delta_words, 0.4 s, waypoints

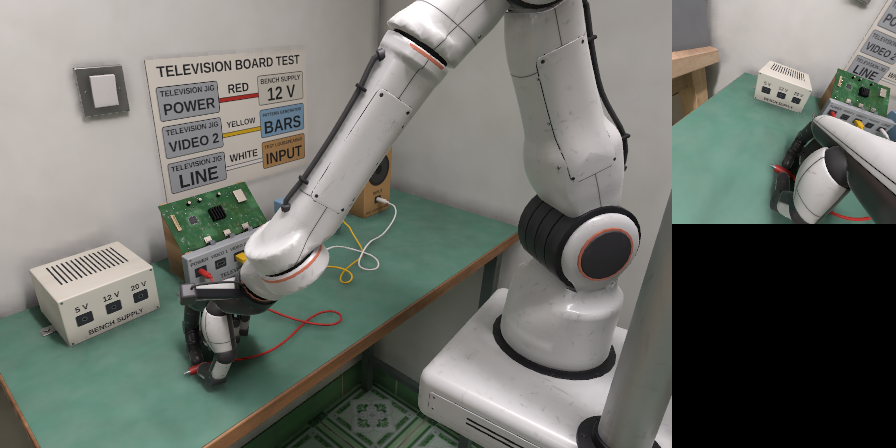R -209 513 575, -22 96 -15, -57 0 82, 0, tips 25 51 153, 26 82 155, 9 62 91, -14 59 82, -30 59 74. Base. Camera 508, 0 41 91, 100 0 0

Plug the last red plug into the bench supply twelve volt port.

R down 1 tipaway 0t500504500i500498500m500502499r499502499l500500499
